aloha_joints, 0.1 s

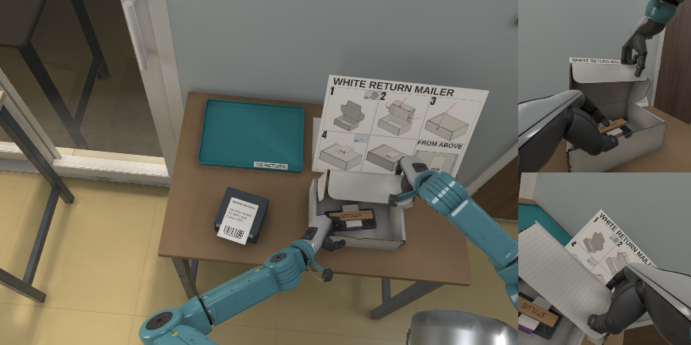R joints 62 17 -56 95 26 -90 52, 560 -65 1008, 2 0 -100, 100 6 2, 28, tips 15 17 124, 15 77 125, 6 43 74. L joints 22 40 -53 114 -1 -29 91, 449 51 909, 20 -72 -66, -97 -4 -24, 11, tips 15 -28 125, 15 -64 125, 7 -43 69. Torso joints 357. Base. Camera 45 277 1997, 45 0 -89, 12 -99 6
[0.381, 0.698, -0.932, 1.981, -0.011, -0.498, 1.587, 0.11, 0.015, -0.028, 0.125, 0.015, -0.064, 0.125, 0.007, -0.043, 0.069, 1.080, 0.297, -0.976, 1.664, 0.449, -1.577, 0.910, 0.29, 0.015, 0.017, 0.124, 0.015, 0.077, 0.125, 0.006, 0.043, 0.074, 0.357, 0.000, 0.000, 0.000]

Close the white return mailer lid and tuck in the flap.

[0.184, 0.802, -0.755, 2.035, -0.186, -0.320, 1.593, 0.11, 0.015, -0.028, 0.125, 0.015, -0.065, 0.125, 0.006, -0.043, 0.070, 0.964, 0.372, -1.039, 1.863, 0.238, -1.527, 1.033, 0.12, 0.015, 0.023, 0.124, 0.016, 0.070, 0.124, 0.006, 0.043, 0.071, 0.357, 0.000, 0.000, 0.000]
